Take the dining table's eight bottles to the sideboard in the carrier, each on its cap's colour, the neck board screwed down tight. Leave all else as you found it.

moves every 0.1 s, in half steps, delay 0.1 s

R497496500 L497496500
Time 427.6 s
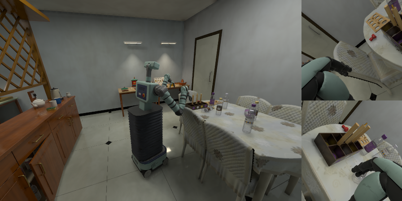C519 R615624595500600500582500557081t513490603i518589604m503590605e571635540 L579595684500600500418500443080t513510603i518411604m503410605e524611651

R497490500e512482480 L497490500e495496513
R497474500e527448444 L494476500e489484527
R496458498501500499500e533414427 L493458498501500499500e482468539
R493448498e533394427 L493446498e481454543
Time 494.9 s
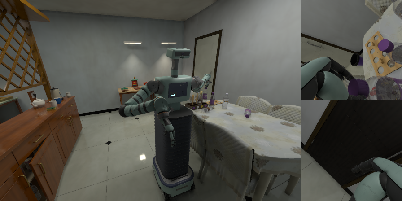C519 R520603381500600500530500405081t513490603i518589604m503590605e450581434 L698596655480596522426500433017t513481604i513441605m505463553e637584590

hold
L501498499
L502498496
hold
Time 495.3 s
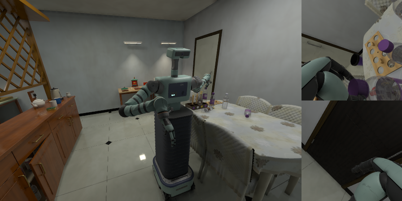C519 R520603381500600500530500405081t513490603i518589604m503590605e450581434 L698596655480596522426500433017t513481604i513441605m505463553e637584590

hold
hold
hold
hold
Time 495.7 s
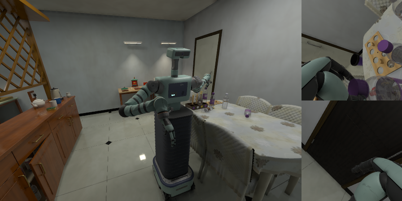C519 R520603381500600500530500405081t513490603i518589604m503590605e450581434 L698596655480596522426500433017t513481604i513441605m505463553e637584590

L499506499503500500500
L497518497504500502500
L497522497
L499524499
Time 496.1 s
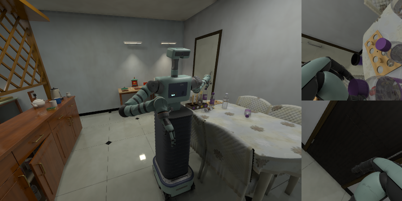C519 R520603381500600500530500405081t513490603i518589604m503590605e450581434 L698600655479595523426500433017t513481604i513441605m505463553e636586589

L500528500
L499532499
L499536499
L499536499
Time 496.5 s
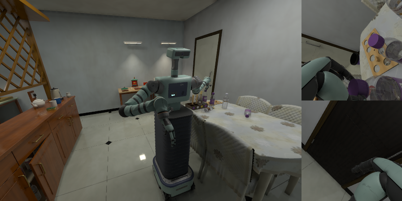C519 R520603381500600500530500405081t513490603i518589604m503590605e450581434 L698607655479595523426500433017t513481604i513441605m505463553e635588588

L499532499
L499524499
L499512499
Lt501491498i501509498
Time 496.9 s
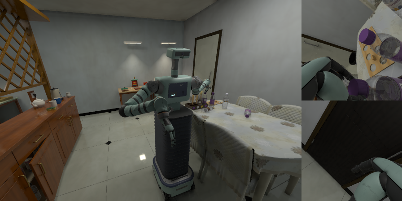C519 R520603381500600500530500405081t513490603i518589604m503590605e450581434 L698614655479595523426500433017t513481604i513441605m505463553e633591587

Lt500497500i500503500
Lt500501500i500499500
Lt500501500i500499500
Lt500502500i500498500
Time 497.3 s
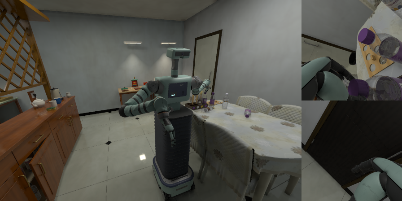C519 R520603381500600500530500405081t513490603i518589604m503590605e450581434 L698614655479595523426500433019t513483604i513439605m505463553e633591587

Lt500502500i500498500
Lt500506500i500494500m500500501
Lm500501505
Lm500501506
Lm500501506
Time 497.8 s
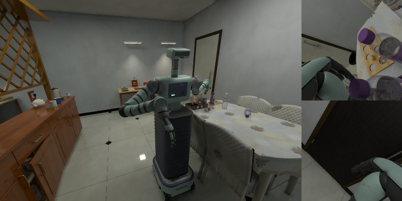C519 R520603381500600500530500405081t513490603i518589604m503590605e450581434 L698614655479595523426500433026t513488604i513434605m505463554e633591587

Lm500500505
Li500499500
hold
hold
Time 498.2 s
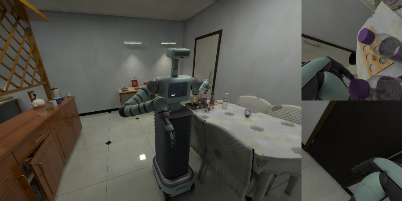C519 R520603381500600500530500405081t513490603i518589604m503590605e450581434 L698614655479595523426500433028t513489604i513433605m505464562e633591587

L500478500
L500456500
L502436496500502500500
L506426489503504500500t500502500i500498500
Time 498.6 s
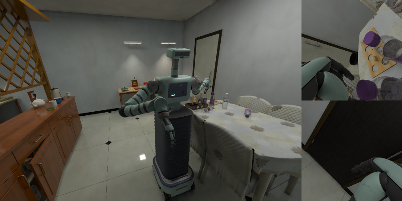C519 R520603381500600500530500405081t513490603i518589604m503590605e450581434 L698606655480595523425500434029t513489604i513432605m505464562e634589588

L521434469506510500500
L539450446508520500500
L551474429511526500500
L558492419511530500500
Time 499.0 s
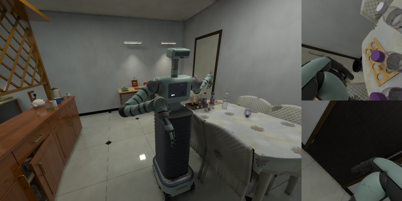C519 R520603381500600500530500405081t513490603i518589604m503590605e450581434 L704595647483594531419504442031t513491604i513430605m505464562e637588588

L563500415513532502500
L563500415514532500500
L563500415513534499500
L561502417513534499500
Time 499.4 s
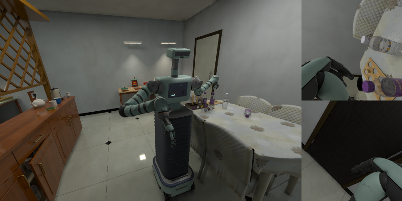C519 R520603381500600500530500405081t513490603i518589604m503590605e450581434 L719596628491589544407508464031t513491604i513430605m505464562e640593583

L561504417513532499500
L561506417513532499500
L561512419511532500500
L560516421511532500500
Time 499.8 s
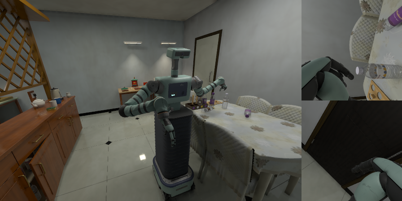C519 R520603381500600500530500405081t513490603i518589604m503590605e450581434 L733597610503584554401511489031t513491604i513430605m505464562e644595579

L560520421513532499500
L557526421513532499500
L557532424511532500500
L556536425511532500500
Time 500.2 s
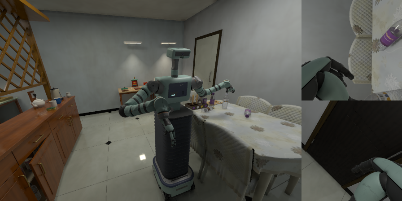C519 R520603381500600500530500405081t513490603i518589604m503590605e450581434 L749604590518578560402510517031t513491604i513430605m505464562e650595574

L554540426511530500500
L554544429511530497500
L553548431510530499500
L553548431511530500500
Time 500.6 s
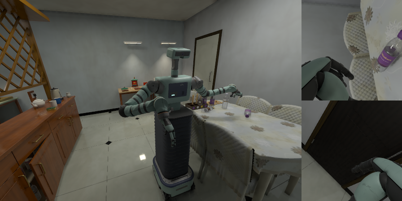C519 R520603381500600500530500405081t513490603i518589604m503590605e450581434 L760612576530573562407507537031t513491604i513430605m505464562e654595570

L553548431511528500500
L551550432510528499500
L548546437510528499500
L541540444508524500500
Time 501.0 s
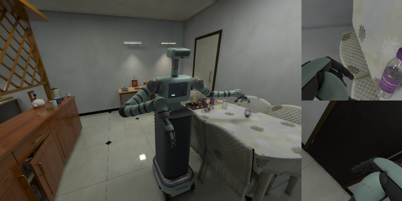C519 R521603381500600500530500405081t513490603i518589604m503590605e450581434 L774625559545566560419502559031t513491604i513430605m505464562e665592559

L531528460506518500500
L520516475504512499500
L507506487501506499500
hold
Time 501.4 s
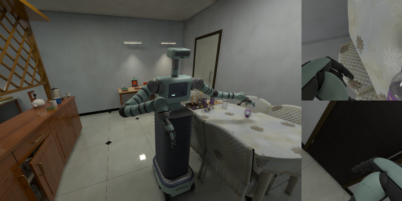C519 R521603381500600500530500405081t513490603i518589604m503590605e450581434 L780630552551564558425500566031t513491604i513430605m505464562e669590553

hold
hold
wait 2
L497496503
L496494504
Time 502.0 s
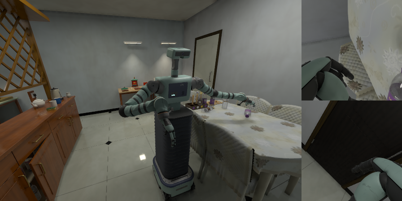C519 R521603381500600500530500405081t513490603i518589604m503590605e450581434 L780630552551564558425500566031t513491604i513430605m505464562e670590553

L497494503
hold
hold
L499496501
R499508501e493490496 L499504501e501506501
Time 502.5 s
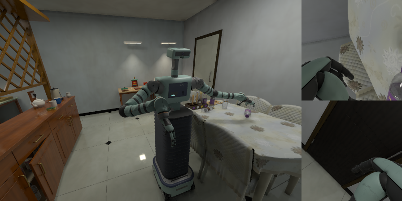C519 R521603381500600500530500405081t513490603i518589604m503590605e450581434 L780630552551564558425500566031t513491604i513430605m505464562e670590553

R497524500e486488491 L496520501e501516504
R497538500e485498490 L496536501501500501500e503526506
R497548500501500499500e486510491 L499544501e504532502
R497550500e489516491 L500546500e503536500
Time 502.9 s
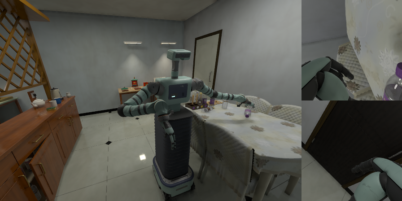C519 R521608381500600500530500405081t513490603i518589604m503590605e447580433 L779635552550564558425499566031t513491604i513430605m505464562e670593553

R499542501e490518490 L500540500e503534503
R499538501500500500500e493520490 L499538501e501534504
R497536503e493518490 L497536503e501534504
R497534503e493516490 L497534503e500532506
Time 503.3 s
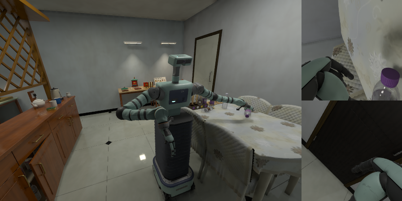C519 R521620380500600501530501405081t513490603i518589604m503590605e445585431 L780646552550564558425499566031t513491604i513430605m505464562e671601554

R497526503e493512490 L497528500e501528507
R497514503e493502490 L499516501499500499500e501518510
R497500500499500499500e496492496 L499500501
hold
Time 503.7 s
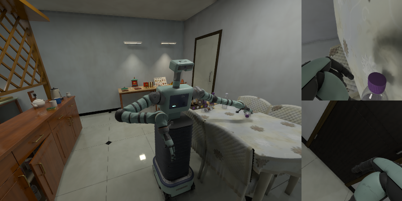C519 R521626381500600501530501405081t513490603i518589604m503590605e443587429 L780653552551564558425499566031t513491604i513430605m505464562e671607555

hold
hold
R499500501
L497502500
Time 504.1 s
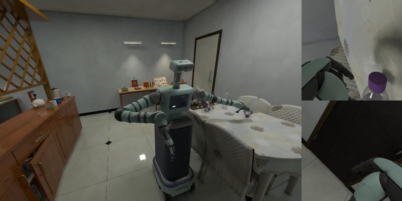C519 R520625381500600500530500405081t513490603i518589604m503590605e443586429 L780653552551564558425500566031t513491604i513430605m505464562e671606556

L497514500
L499526501
L499532501
L499534501
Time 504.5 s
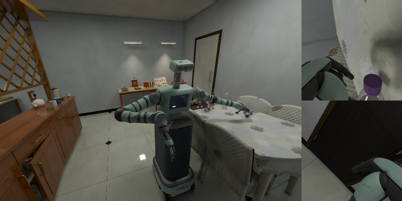C519 R521626381500600500530500405081t513490603i518589604m503590605e443586429 L780656552551564558425500566031t513491604i513430605m505464562e671608554

L499528501
L497518500
hold
hold
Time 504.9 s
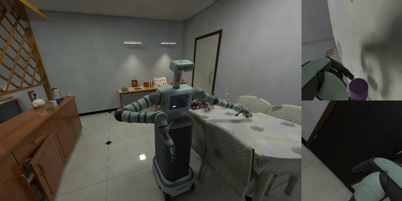C519 R521626381500600500530500405081t513490603i518589604m503590605e443586429 L780663552551564558425500566031t513491604i513430605m505464562e672610550

L497498503t500498500i500502500
Lt500494500i500505500
hold
Li500505500
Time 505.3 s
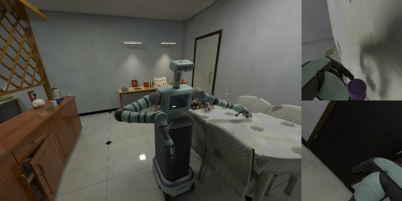C519 R521626381500600500530500405081t513490603i518589604m503590605e443586429 L780664552551564558425500566029t513489604i513432605m505464562e672611550

Lt500496500i500505500
Lt500496500i500505500
Li500505500
Lt499496500i499505500
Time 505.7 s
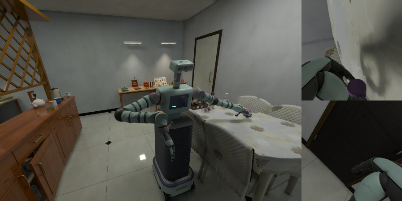C519 R521626381500600500530500405081t513490603i518589604m503590605e443586429 L780664552551564558425500566020t513484604i513438605m505464562e672611550

Lt500498500i500502500
Lt500492498i501507498m500500499
Lt501486497i502513496m500500497
Lt501484496i502515496
Lt501484496i501516496m500500497
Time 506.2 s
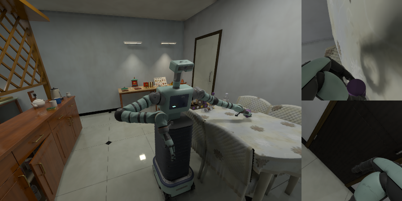C519 R521626381500600500530500405081t513490603i518589604m503590605e443586429 L780664552551564558425500566017t513482604i513441605m505464561e672611550

Lm500500497
Li502515496
Lm500500497
hold
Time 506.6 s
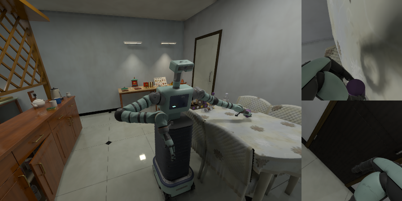C519 R521626381500600500530500405081t513490603i518589604m503590605e443586429 L780664552551564558425500566016t513481604i513441605m505463557e672611550

hold
L501480504m500500498
L504466507
L504458507
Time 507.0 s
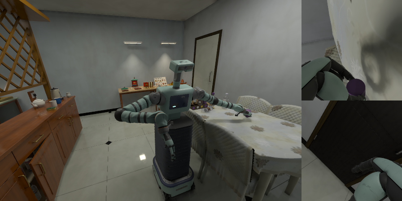C519 R521626381500600500530500405081t513490603i518589604m503590605e443586429 L780662553551564558425500566016t513481604i513441605m505463555e672610550

L505452509m500499499
L507452510
L508454512
L508454514
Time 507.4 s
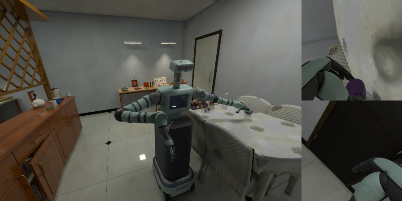C519 R521626381500600500530500405081t513490603i518589604m503590605e443586429 L782653554551564558425500566017t513481604i513441605m505463553e673605554

L511452514
L512452519
L514448520
L515442519500500500500
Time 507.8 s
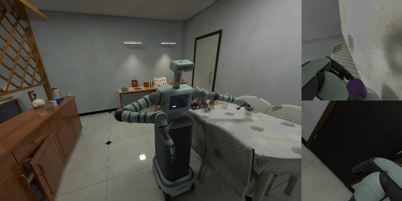C519 R521626381500600500530500405081t513490603i518589604m503590605e443586429 L784644557551564558425500566017t513481604i513441605m505462553e675598555

L512438516
L507432513
L503430509
L501442504
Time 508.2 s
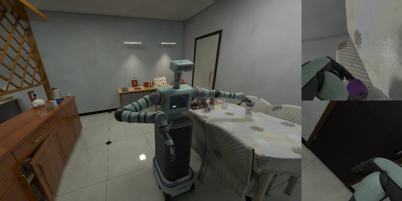C519 R521626381500600500530500405081t513490603i518589604m503590605e443586429 L787631561550565557425500566017t513481604i513441605m505462553e677590555

L500460503
L499476501
hold
hold
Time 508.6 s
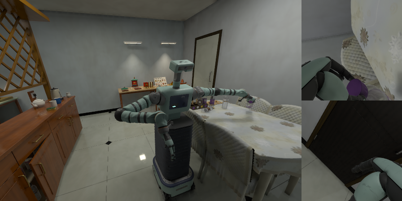C519 R521626381500600500530500405081t513490603i518589604m503590605e443586429 L788622561550564557425500566017t513481604i513441605m505462553e677586556

Lt502485497
hold
L497496503
hold
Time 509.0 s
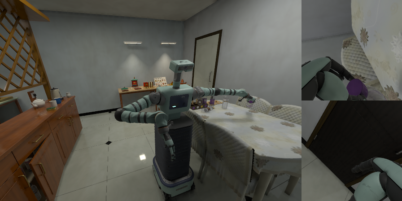C519 R521626381500600500530500405081t513490603i518589604m503590605e443586429 L788622561550564558425500566017t513481604i513441605m505462553e677586556

hold
hold
hold
hold
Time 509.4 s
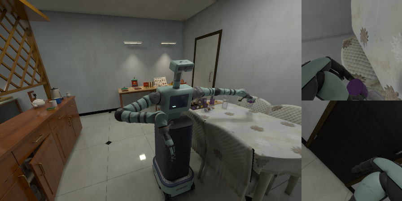C519 R521626381500600500530500405081t513490603i518589604m503590605e443586429 L788622561550564558425500566017t514481604i513441605m505462553e677586557

hold
hold
hold
hold
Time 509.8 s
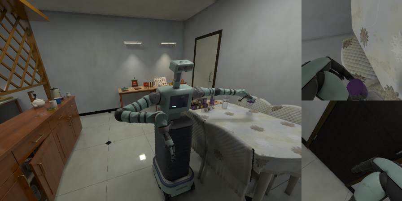C519 R521626381500600500530500405081t513490603i518589604m503590605e443586429 L788622561550564558425500566017t514481604i513441605m505462553e677586557

hold
hold
L496494501497500500500
L490480501491498503500
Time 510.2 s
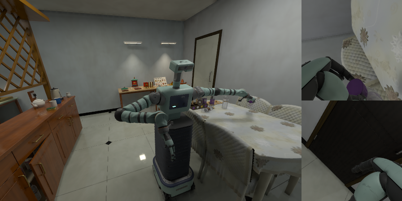C519 R521626381500600500530500405081t513490603i518589604m503590605e443586429 L788622561550565557425500566017t514481604i513441605m505462553e677586557

L482462498487498507500
L472448497478496512500
L466440496471492513500
L465442495470492515500
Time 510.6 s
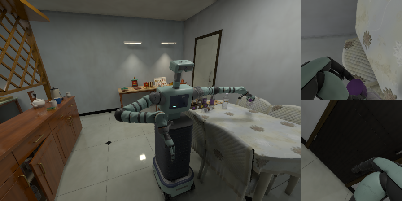C519 R521626381500600500530500405081t513490603i518589604m503590605e443586429 L784616561546573551424502565017t514481604i513441605m505462553e675581561

L465450495470494518500
L466460494470494518500
L468466495470494518500
L466468494471494519500
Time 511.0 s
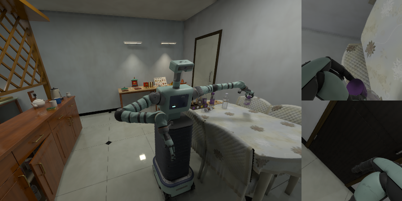C519 R521626381500600500530500405081t513490603i518589604m503590605e443586429 L776606558533588534420507559017t514481604i513441605m505462553e673576565

L465472495471494519500
L465474495470494518500
L465476495470494518500
L462480495471494519500
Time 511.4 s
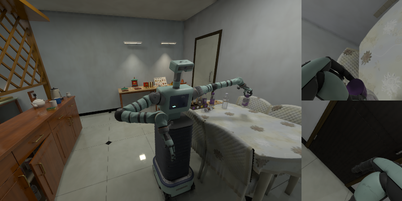C519 R521626381500600500530500405081t513490603i518589604m503590605e443586429 L769600556519597514416508554017t514481604i513441605m505462553e671574566

L462482495471494519500e496510507
L463484493471494519500
L463486493471494519500
L462486495470494518500
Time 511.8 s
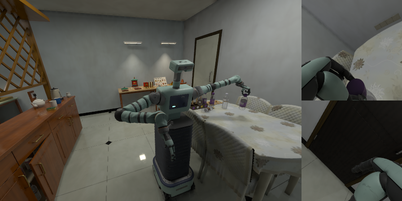C519 R521626381500600500530500405081t513490603i518589604m503590605e443586429 L761597554504600492413507548017t514481604i513441605m505462553e670575569

L460488496470494518500
L462490498470494521500
L462492498470494521500
L460492496470494518500e483524517
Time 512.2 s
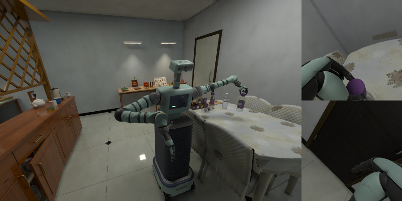C519 R521626381500600500530500405081t513490603i518589604m503590605e443586429 L752595551491595470409505542017t514481604i513441605m505462553e667577572

L463492496471494516500e487530512
L472494497477496514500e493524507
L479496498486498511500
L486496500
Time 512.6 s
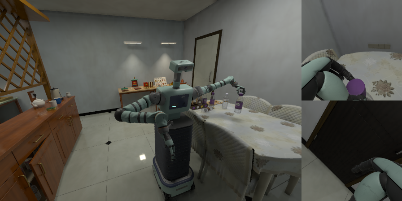C519 R521626381500600500530500405081t513490603i518589604m503590605e443586429 L745594550482585450407502537017t514481604i513441605m505462553e663582575

L494496500496500501500
hold
L499496501500500500500
hold
